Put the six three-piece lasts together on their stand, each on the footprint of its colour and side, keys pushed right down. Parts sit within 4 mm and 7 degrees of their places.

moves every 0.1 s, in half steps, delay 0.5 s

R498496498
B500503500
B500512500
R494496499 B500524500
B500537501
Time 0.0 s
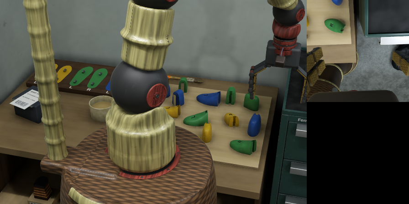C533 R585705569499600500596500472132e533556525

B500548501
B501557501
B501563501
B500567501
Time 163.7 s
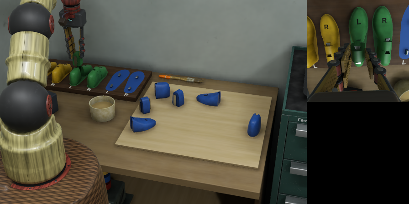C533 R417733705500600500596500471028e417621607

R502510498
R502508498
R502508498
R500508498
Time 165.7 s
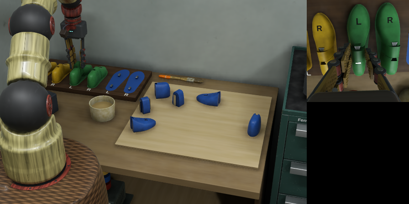C533 R417743705500600500596500471028e417626610

R500496498500500500508
hold
hold
hold
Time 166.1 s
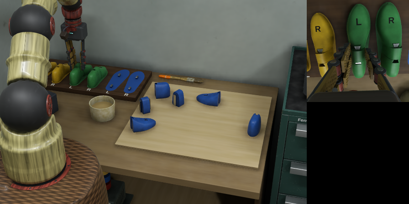C533 R417745705500600500596501471028e417626610

hold
hold
R502486498
R502474500
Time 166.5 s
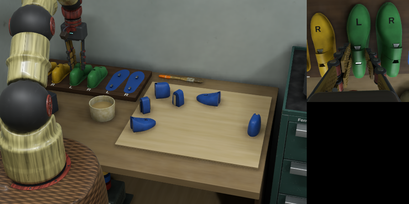C533 R417745705500600500596500471033e417627610

R503470504
R505476509500498500500
R505486507
hold
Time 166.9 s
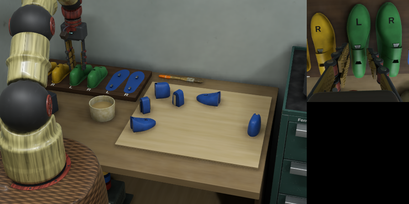C533 R417745705500600500596500471036e417627610

hold
hold
hold
R500496498500500500464
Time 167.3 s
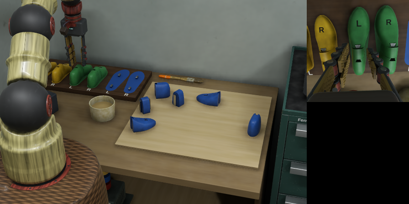C533 R417740707500600500596500472036e417626610

R502496498
hold
hold
R501498496
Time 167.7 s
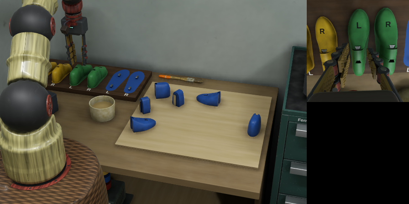C533 R417740707500600500596500472036e417626610

R501500496
R501502496
R501506496
R501512494
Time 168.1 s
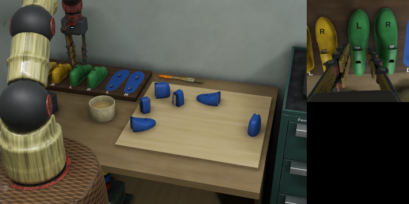C533 R417740707500600500596500472027e417626610

R501520492
R501524490
R502534488
R502538488
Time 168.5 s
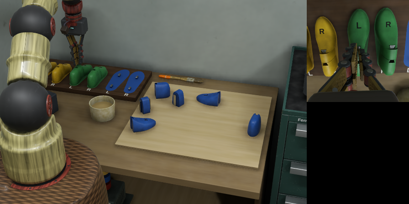C533 R417741707500600500596500472000e417627610

hold
R501528492
R501516494
R501508496
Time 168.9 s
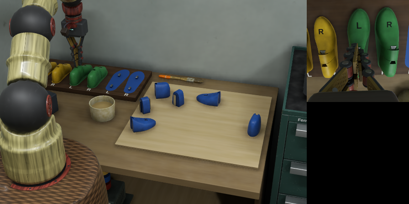C533 R417742707500600501596501472000e417628611

R503500496
hold
R503500496
hold
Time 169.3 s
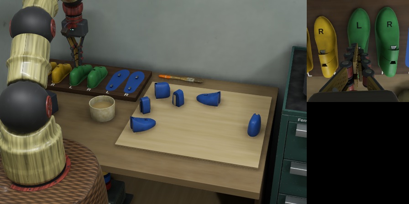C533 R417742707499600500596501472000e417629611

R501500496
R501498494500500500540
R505486491500500500540
R513472481500502500540
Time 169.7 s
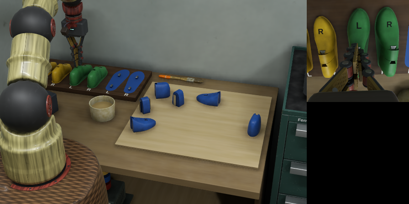C533 R417742707500600500596500472000e417628611

R532456456502506500540
R550450428502512500540
R565460406500522500540
R570472400498530500540
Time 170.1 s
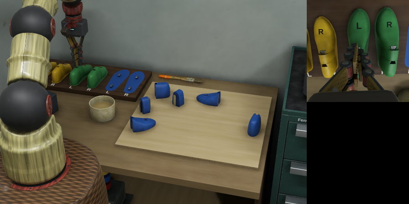C533 R417742707500600500596500472000e417627610

R572486398498534500540
R572490398498534500540
R572494396498534502540
R574492397498534502532
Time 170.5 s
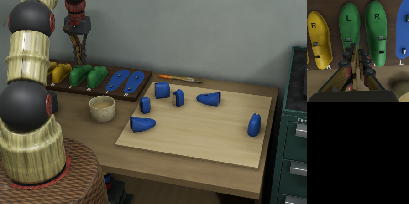C533 R425734697500600501594501466009e422612601

R574494397498534500500
R572494396498534500500
R572496396498536500500
R574496397498536500500
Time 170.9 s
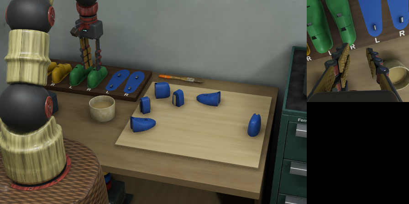C533 R439732676500600501583501445044e429599589

R574498397498534500500
R572502398498534500500
R572508398498532498500
R569516402498528498500
